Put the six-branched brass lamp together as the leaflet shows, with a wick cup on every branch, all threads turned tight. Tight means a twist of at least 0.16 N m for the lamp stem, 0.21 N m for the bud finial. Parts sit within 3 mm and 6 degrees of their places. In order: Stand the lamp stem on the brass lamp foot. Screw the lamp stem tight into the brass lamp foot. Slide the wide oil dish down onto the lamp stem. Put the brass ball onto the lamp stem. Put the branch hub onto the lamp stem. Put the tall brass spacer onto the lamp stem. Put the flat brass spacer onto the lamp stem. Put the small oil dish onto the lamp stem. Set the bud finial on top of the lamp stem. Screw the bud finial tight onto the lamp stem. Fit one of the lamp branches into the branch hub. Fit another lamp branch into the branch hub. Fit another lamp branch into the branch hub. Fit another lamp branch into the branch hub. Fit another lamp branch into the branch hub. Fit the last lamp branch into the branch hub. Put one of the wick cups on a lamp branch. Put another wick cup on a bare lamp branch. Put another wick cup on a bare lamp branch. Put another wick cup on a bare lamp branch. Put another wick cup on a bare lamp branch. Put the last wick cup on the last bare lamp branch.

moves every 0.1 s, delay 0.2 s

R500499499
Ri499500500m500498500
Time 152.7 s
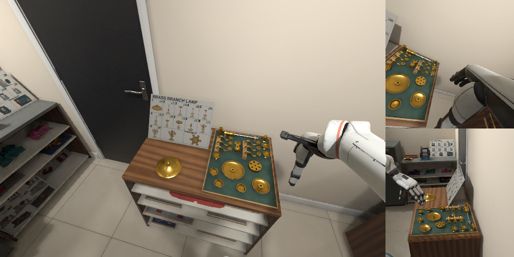C541 R600628344500600500553500585136t521485675i530648677m506649678r482650673l460647646e548532223

Ri497500500m500473498r500485502l500497502
Ri494500500m501437479r501441491l502469509
Ri493500499m502424446r502417458l509424494
Rm503447440r503432425l510415454
Rm502479459r502471436l506448436
Rm501496485r501495468l501487452
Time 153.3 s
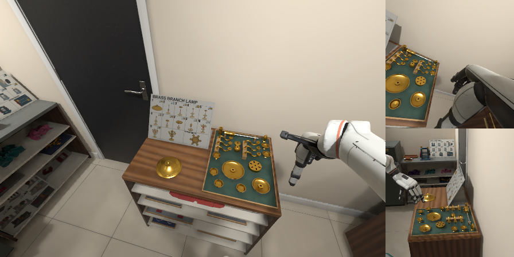C541 R600627344500600500553500585109t521484675i524647677m507583652r483586659l464606654e548532223

Rm500499491l500501483
Ri500501500m500500493r501500497l501502492
Rt500506501i500496500
Rt500511501i500490500
Rt500514501i500488500
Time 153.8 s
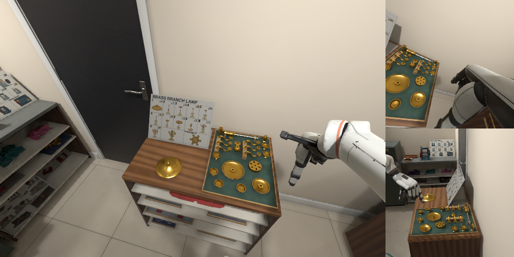C541 R600627344500600500553500585097t521484675i522643678m509562607r486557595l469555588e548532223

Rt500513500i500489500
Rt500512500i500488500
Rt500512500i500488500
Rt500513500i500489500
Rt500512500i500488500
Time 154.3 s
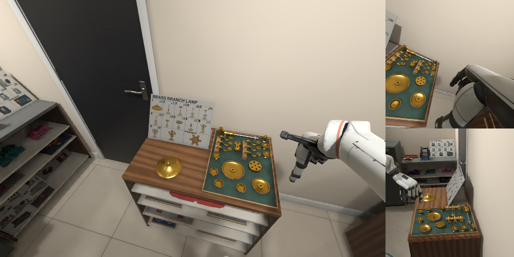C541 R600627344500600500553500585069t522504677i522626678m509562605r486557594l470556585e548532223

Rt500510500i500488500
R501498499t500510500i500488500
Rt500510500i500488500
Rt500510500i500495500
R500500499t500510500i499495500
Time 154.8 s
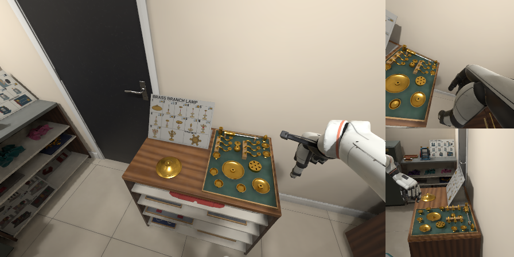C541 R600627344500600500553500585041t522522677i522606678m509562605r486557594l470556585e548532223

Rt500502500i500494499l500500499
Ri500499500l500499500
Rt500503500i500499500l500499500 B500501501
Rt500509498i500492498m500500498r500500498l500500499 B501507505
Rt500502500i499500500m500500501r499500500l500501500 B501518512
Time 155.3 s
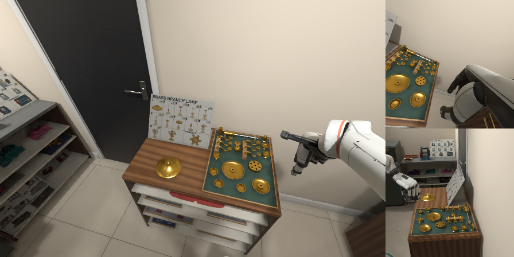C541 R600627344500600500553500585027t522531677i522597678m509562605r486557594l470555584e548532223

Rt500502500i500498500m500500501 B502531519
Rt500498501i500504501r500500501l501500501 B502542526
Ri500502500 B503550532
Ri499502500 B503557537
B503561540
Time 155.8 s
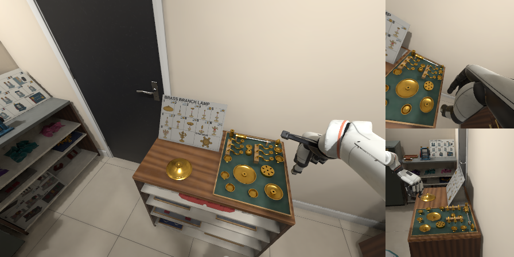C541 R600627344500600500553500585021t521536676i522596678m509562605r486557594l469556585e547532223

B502563541
B502563541
B503561540
B503557538
B503548532
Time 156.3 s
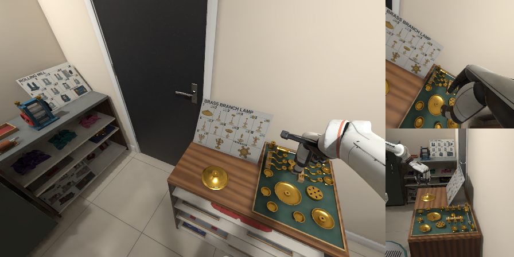C541 R600627344500600500553500585023t521535677i522597678m509562606r486557594l470555585e548532223

B502538525
B502529519
B501517511
hold
hold
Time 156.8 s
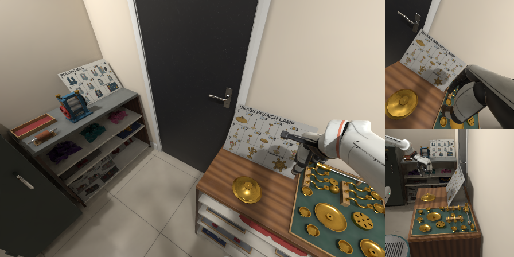C541 R601627344500600500553500585023t521535677i522597678m509562606r486557594l470555585e548532223

hold
hold
hold
hold
hold
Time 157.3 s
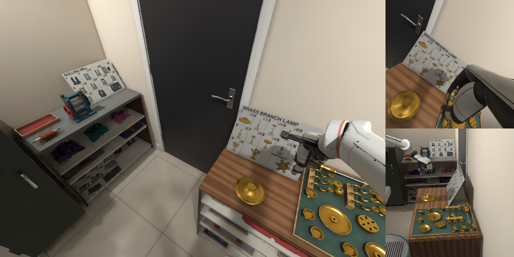C541 R600627344500600500553500585023t521535677i522597678m509562606r486557594l470555585e548532223

R500500499
R500505499e500505500
R500511499e500512500
R500518499e500518500
R501522500e500520501
R501526500e501521502
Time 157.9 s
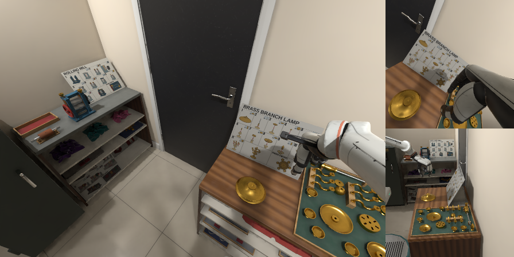C541 R600628344500600500553500585023t521535677i521597678m509562606r486557594l470555585e548531223

R500523499e500521501
R500519499e500520499
R500518499e500520499
R500519499e500520500
R500520499e500520500
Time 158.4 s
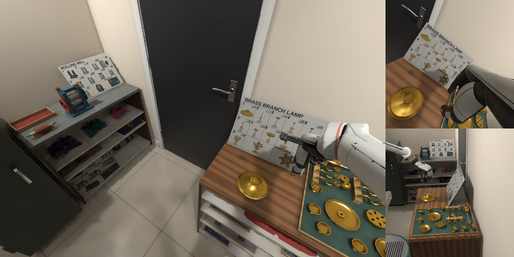C541 R600629344500600500553500585023t521535677i521597678m509562606r486557594l470555585e548531223

R500519500e500520500
R500520500e500521500
R501520499e500521500
R501519499e500520500
R500518499e500520499
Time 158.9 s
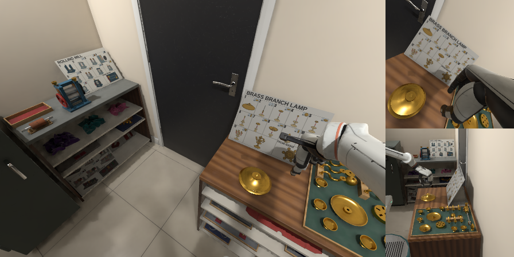C541 R600629344500600500553500585023t521535677i522597678m509562606r486557594l470555585e548531223

R500514500e499520498
R500509499e499516498
hold
hold
hold
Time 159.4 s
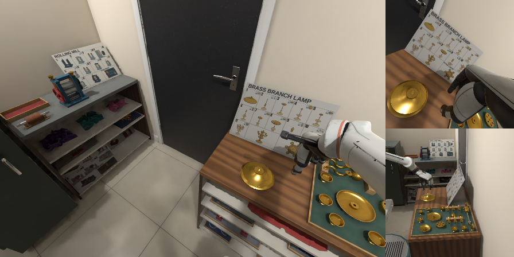C541 R600627344500600500553500585023t521535677i521597678m509562606r486557594l470555585e548532223

hold
hold
R510499498
R520498497501500501500
R532498500502500503500
R540498504502500504500
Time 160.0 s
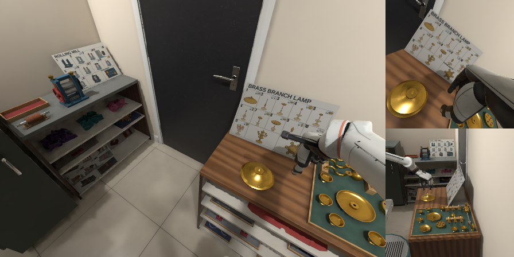C541 R602627344500600500553500585023t521535677i522597678m509562606r486557594l470555585e548532223

R546500509503501505500
R549502513504501505500
R550504516504500505500
R550504517505500506500
R548505518506501507500
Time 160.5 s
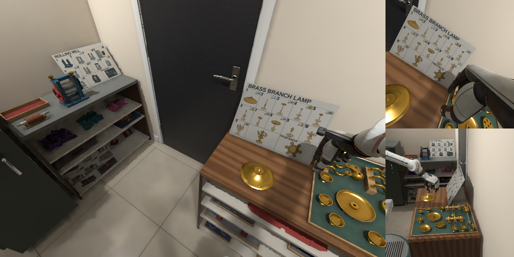C541 R623627348492600504553501585023t521535677i521597678m509562606r486557594l470555585e555531236

R549506520506501507500
R548506520506501506500
R547506520506501506500
R547507521506501507500
R547509522506501507500
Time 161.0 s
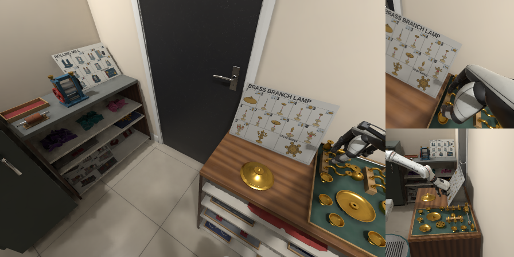C541 R649629359478597512552501585023t521535677i521597678m509562606r486557594l470555585e577538254

R545510522506501507500
R544510521505501506500
R543511521505501505500
R538511520505501505500
R533511517504502504500
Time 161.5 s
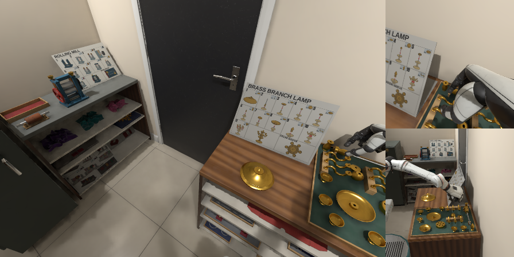C541 R674634371465591520552501585023t521535677i521597678m509562606r486557594l470555585e602556268

R529512515503502503500
R521511512503501501500
R515509509502501501500
R511506506
R508506504501501500500
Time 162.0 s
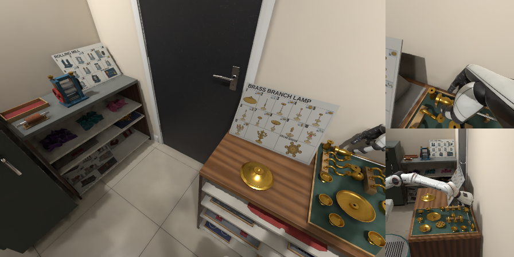C541 R691641380458587525552501585023t521535677i521597678m509562606r486557594l470555585e618582276

R504504503
R500501501501500500500
R499499500
hold
hold
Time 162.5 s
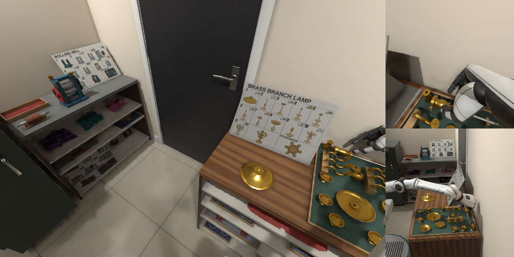C541 R695643382458587526553500585023t521535677i521597678m509562606r486557594l470555585e622593278

hold
hold
R498499500
R497499500
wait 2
R499498499
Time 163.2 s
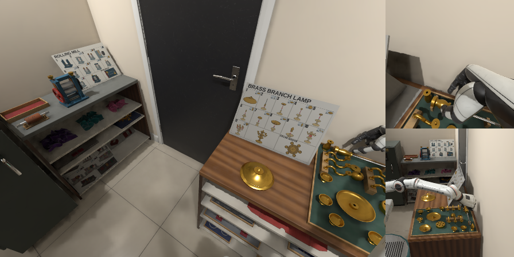C541 R694643383458587526553500585023t521535677i521597678m509562606r486557594l470555585e622592278

hold
R499502499
R500510499
R501518499
R500522499
R499521499
R499516500
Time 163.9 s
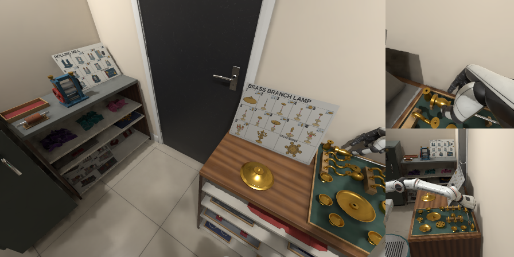C541 R695647382458587526553500585023t521535677i521597678m509562606r486557594l470555585e622593278

R499511499t500505500i500495500
R499505500
R499502500t500505500i500495500
Rt500504500i500495500
Rt500504500i500495500
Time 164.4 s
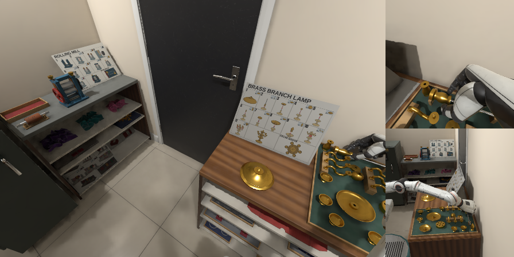C541 R695656382457587526553500585018t522539677i522594678m509562605r486557594l470555585e622594278

R499499499t500504500i500495500
Rt499499500i500495500
Ri500495500
Rt500505499i501496499
Rt501518495i502487495m500500496r500501497l500501497
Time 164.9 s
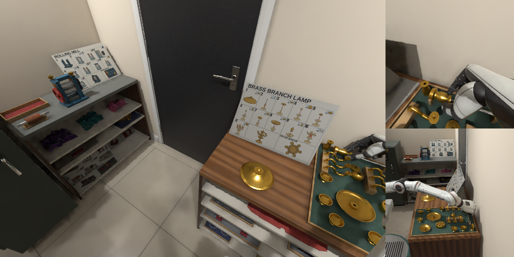C541 R695656383458587526553500585011t522543677i522588678m509562605r486557594l470555585e622594278

R499499499t502525493i503481493r500500496l501500496
Rt502524493i503480493m500500495r500500496l501501496
Rt502526492i504478492m500500495r500500496l501501496
R500496500t503530490i505474490r500500496l501501496
R500491500m500500496r500501496l500501497
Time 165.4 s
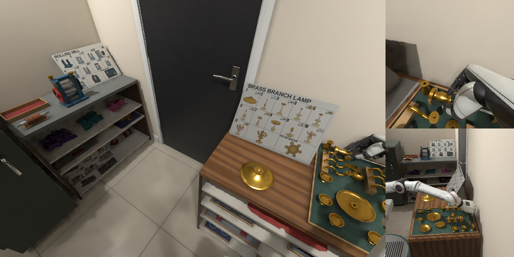C541 R695657382458587526553500585008t522544676i522585678m509562601r486557590l470556581e622594278

R499486499m500500496r499501496l500501497
R498481499m500500496r499501496l500501497
R497477498499499499500m500500496r499501496l500501497
R494473497498499497500m500500496r500501497l500501497
R489470494497499495500
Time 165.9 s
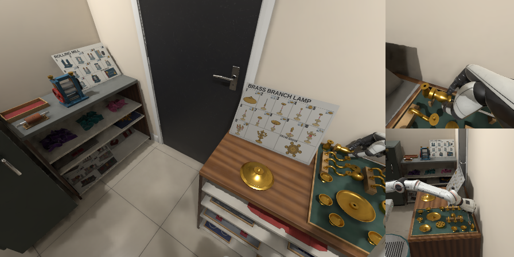C541 R695652382458587527553500585007t522545677i524585678m509562595r486558584l470558576e622592278

R481470490496499493500t508529490m500501497r500502498
R475475486495499492500
R469480484494498491500
R465483483493498490500
R461486483492498489500
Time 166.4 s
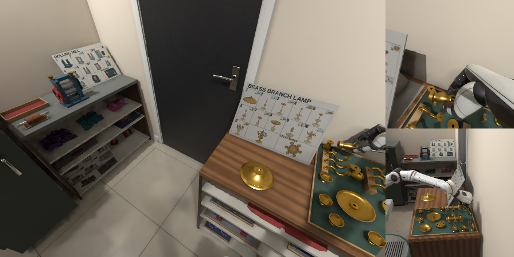C541 R688640378467592521552499585007t520546676i524585678m509563589r486560580l469559573e612572274

R457488483492498488500
R454490483491497486500
R453492484490497485500
R452493487490497485500t508529490r499501499
R453494488490497485500
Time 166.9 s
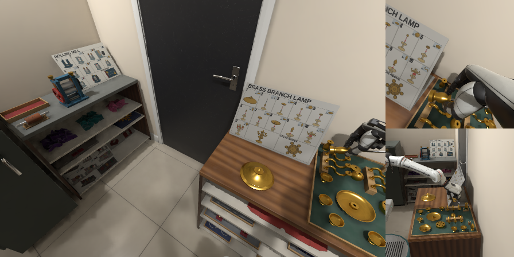C541 R668634368489599508550499587007t520546676i524585678m509564589r486560580l469559573e588546264

R454495490490498485500
R457496491490498486500
R459496493491498487500
R460497494491498487500
R459497495491498487500
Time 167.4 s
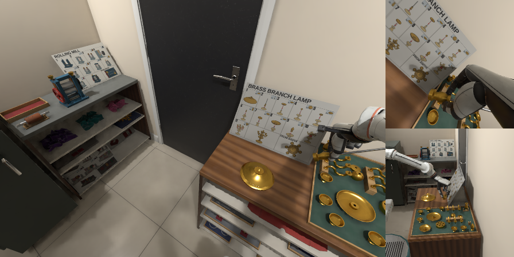C541 R645632360517598492547499588007t523545677i524585678m509564589r485561579l469559572e567535254

R457497495491498486500
R454497495491497485500
R453498496491497484500
R452498498491498484500
R448498499492499483500
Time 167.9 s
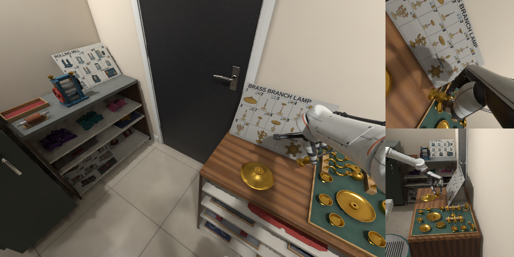C541 R623631356544588479544500590007t524546677i524585678m509564589r485561579l469559572e556533247

R448498500492499484500
R446499501491498485500
R449500503492499486500
R453502504494499488500
R459505505495500491500
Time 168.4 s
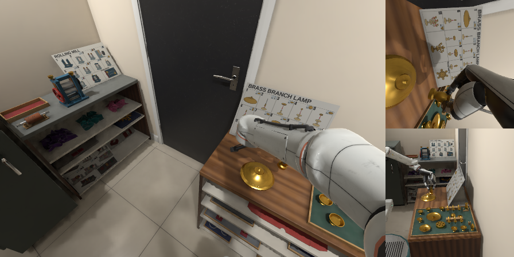C541 R597630355569567471540499592007t524546677i524585678m509564589r485561579l469559572e550534252

R468506505496500493500
R477509504497500495500
R486511503497500497500
R494509501498500498500
R498503500
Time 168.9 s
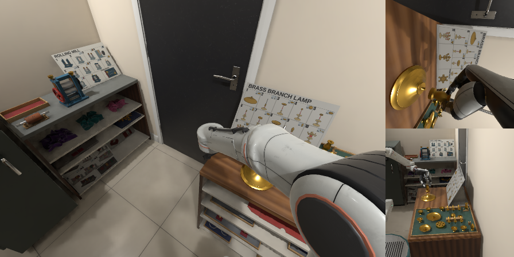C541 R577632357579552468538499592007t525546677i524585678m509563589r485561579l469559572e542538264

hold
R500498500
hold
hold
hold
hold
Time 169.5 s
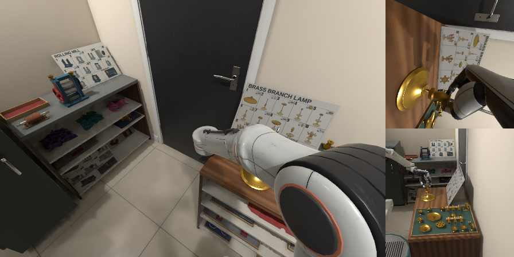C541 R575635357580550467539500592007t525546677i524585678m509563589r485561579l469559572e540539267

hold
R501499498
hold
R501498499
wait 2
R500499501
R500499503
R500499502
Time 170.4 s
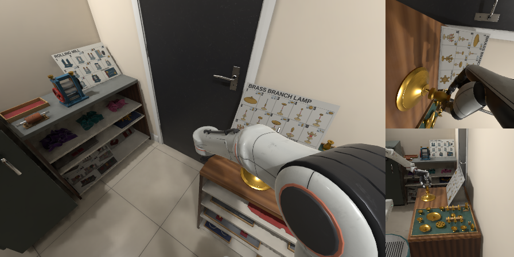C541 R576635357580550467538500592007t525546677i524585678m509563589r485561579l469559572e541539267

R501500500
R501501499
R500502499
R500502499
R500502498
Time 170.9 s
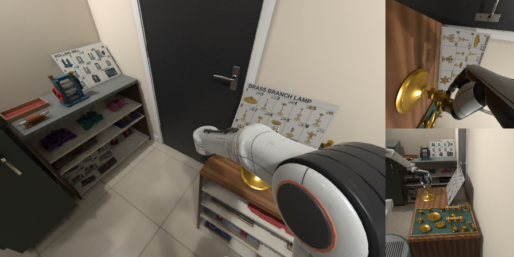C541 R576636358580550467539500592007t525546677i524585678m509563589r485561579l469559572e540540268

R500502498501500500500
R500502498
R500502499
R500501499
R500500499
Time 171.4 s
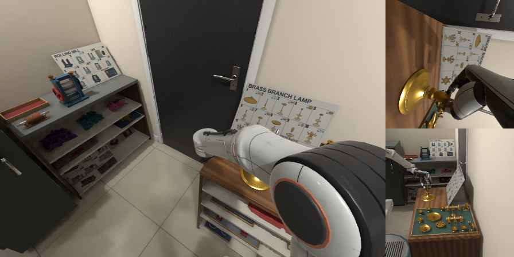C541 R576638358580550467538499592007t525546677i524585678m509563589r485561579l469559572e540540269

hold
hold
hold
R500499499t501524491i501479492
R500500500501502500500t501521493i501483494m500501500
R501500501501511500500t501518494i501485495
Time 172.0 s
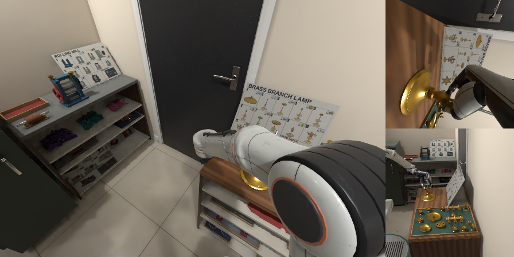C541 R576639358580550467538499592007t525545677i524584678m509563589r485561579l469559572e540540269

R502499503500521500500t502517495i501487496
R503500504499528500500t502515495i501488496
R505499505500532500500t502514496i501488496
R506499504500531499500i502489496
R506498503499529499500t502513496i502490497
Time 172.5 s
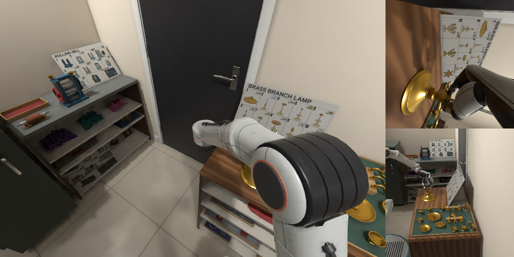C541 R576640358568551446562499578008t523545676i522585678m509564589r485561579l469559572e538548281

R506498502499524499500i501490497
R506499501499519499500t501510497i501493498
R504498500499512499500t500504499i500498499
R502498500499505499500t499500500i500501500l500500501
Rt500499500i500502500l500500501
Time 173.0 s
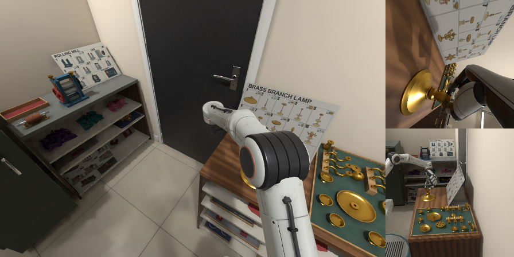C541 R576640358534551421592500539009t524544676i523585677m509564589r485561579l469559572e541564299

Rt500499500i500502500l501500500
Rt500499500i500502500l501500500
Rt499496500i499506500m500499502r500499502l501499501
Rt498493499i499508500m500501505l500499502
Rt497493499i499507500m500499507r500497508l501496505
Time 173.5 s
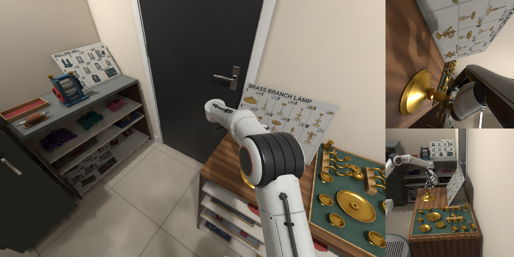C541 R577640359531550419594499535013t524541677i523588677m509564589r485561579l469559573e541566301

Rt498497500m500498511r500498506l501498508
R500499500t499498500i499504500
R497499507t500497500i500505500m499501505r500500503l501500505
R493499516m499500503r500500503
R489499525501500500500m500500503r500500503l501500502
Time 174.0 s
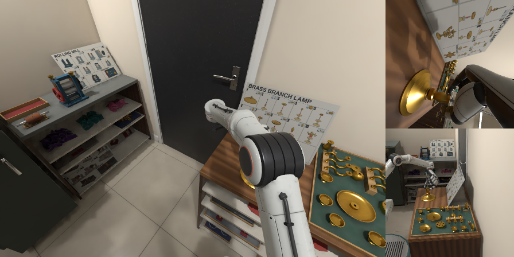C541 R577640359531550419594499535024t521534676i522597678m509562601r485558587l469556581e541566301

R484497527502500501500r500500503l501500502
R471491512509499503500r500500503
R462484493515497506500m500500501r500500503
R464480480518496507500
R473485475518496508500
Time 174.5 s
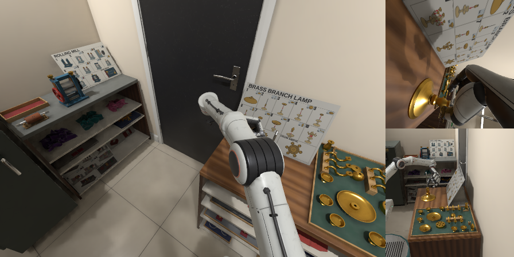C541 R568639369530555422594499535029t521532676i522602678m509562605r486558592l470556585e538575306

R480488472518497508500
R486489469518498508500
R493492468517498508500
R500494468517497509500
R505496468517497509500
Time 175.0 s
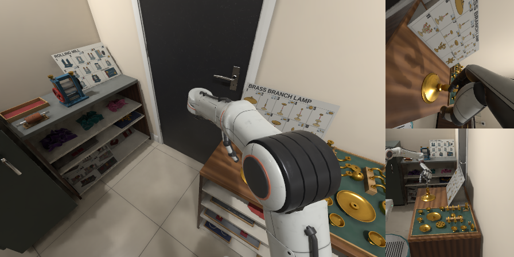C541 R554633358526580446591499542029t521532676i522602678m509562605r486557594l470556585e537548281

R512498470516497509500
R518500472516497509500
R524503474518497510500
R530506477519496511500
R535509481520496512500
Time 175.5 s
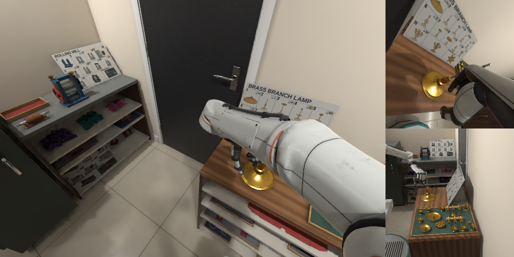C541 R557633344514596475588500547029t521532676i522602678m509562605r486557594l470556585e548533247

R537510488519497511500
R538511494518497511500
R537512503517497510500
R535513511517497509500
R523511522514498507500
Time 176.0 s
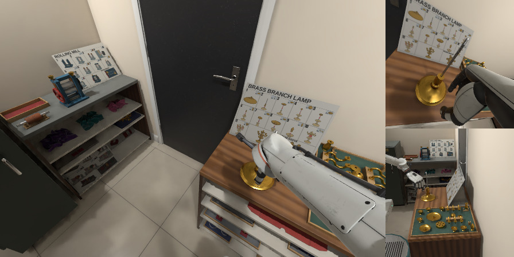C541 R574639338492599510584502554029t521531676i522602678m509562605r486557594l470556585e551533216

R508507529510499505500
R495502530506500502500
R489500524
R490498518
R493498512
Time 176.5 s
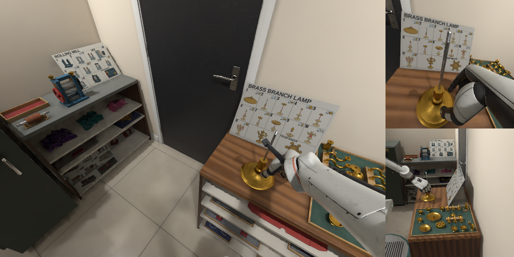C541 R581644351477593530582501557029t521531676i522602678m509562605r486557594l470556585e550532224

R496499507
hold
R500499500
hold
hold
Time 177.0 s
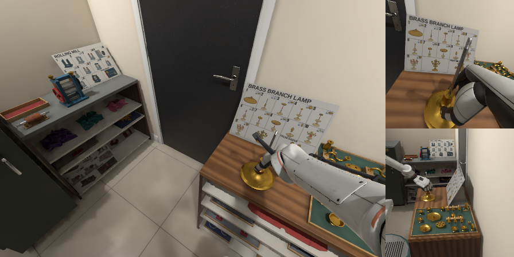C541 R578644357479593531582500557029t521531676i522602678m509562605r486557594l470556585e551531229

hold
R501500500500499500500
Rt500501500i500499500
R500500500t500504500i500497500
hold
Ri500497500
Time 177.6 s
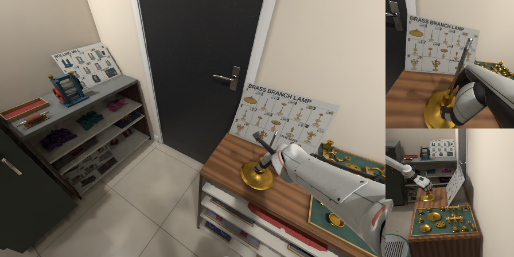C541 R578644357478593530582500558028t521532676i522601678m509562605r486557594l470556585e551531229

Rt500502500i499497500
Rt500502500i499497500
Rt500503500i500496500
Ri500496500
Rt500503500i500496500
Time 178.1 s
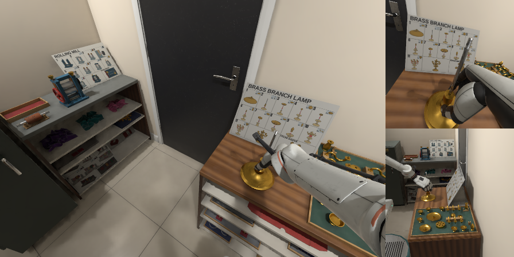C541 R577644357478593531582500558022t522537676i521597678m509562605r486557594l470556585e551531229

Ri500496500
Rt500503500i500496500
Ri500496500
Rt499503500i499500500
Rt500502500i500496499m500500499r500500499l500500499
Rt500507499i501492498m500500496r500500496l500500496
